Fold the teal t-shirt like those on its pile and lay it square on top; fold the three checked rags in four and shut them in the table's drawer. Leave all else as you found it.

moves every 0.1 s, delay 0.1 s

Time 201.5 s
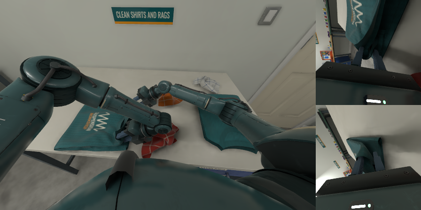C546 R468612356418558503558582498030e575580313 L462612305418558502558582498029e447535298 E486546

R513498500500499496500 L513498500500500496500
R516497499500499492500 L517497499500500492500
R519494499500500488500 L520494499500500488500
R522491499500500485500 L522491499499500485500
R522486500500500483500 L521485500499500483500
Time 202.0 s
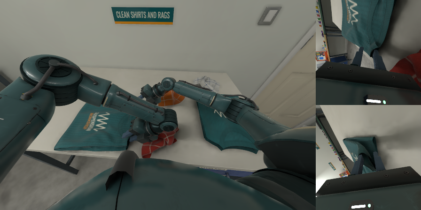C546 R474611356423564502564577498030e579576314 L468611305423564503564577498029e448534298 E486546

R519480500499500481504 L518480500500500482504
R514476499499500481500 L514476500500499481500
R510475499500500481506 L511476499499500481507e470483494
R507479499500499482500 L507479499499500483500
R505483500500500485500e484475510 L504483500499500486500
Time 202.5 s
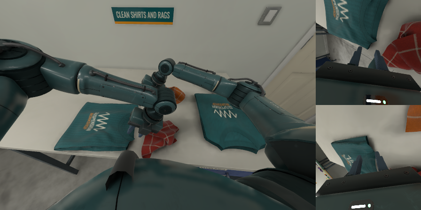C546 R484600355450587502587550497040e577562320 L479600305451587502587549497040e436526296 E486546

R502490500499500491500 L502490500500500492500
L501497500500500497500
hold
hold
hold
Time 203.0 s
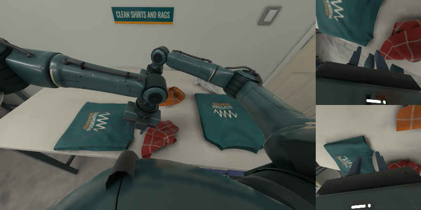C546 R485595355463593501593537497040e572555323 L480595305463593501593537497040e428524294 E486546

hold
R500498500 L500498500
R500493500e501493500 L500492500e501491500
R500484500e501485500 L500484500e500483500
R500477500e501479500 L500478500e500478500
R500475500e500477500 L500475500e499477500
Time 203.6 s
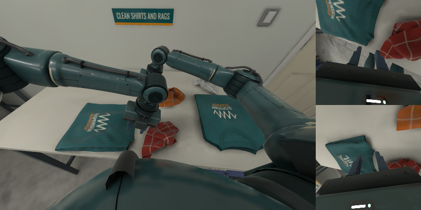C546 R485594355463593501593537497040e572555323 L480594305463593501593537497040e429523294 E486546

R500476500e500477500 L500475500e500477500
R500476500e500477500 L500476500e500477500
R500477500e500477500 L500477500e500478500
R500478500e501478500 L500479500e500478500
R500479500e501479500 L499480500e500479500
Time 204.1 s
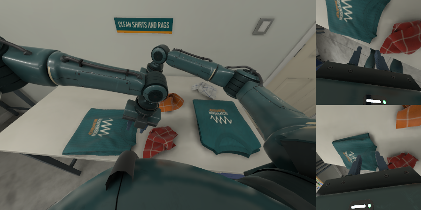C546 R485593355463593501593537497040e572554323 L480593305463593501593537497040e428523294 E486546

R500481500e501480500 L500481500e500480500
R500486500e501483499 L500485500e501483501
R500493500e501490499 L500493500e501490501
hold
R500501500500500500500
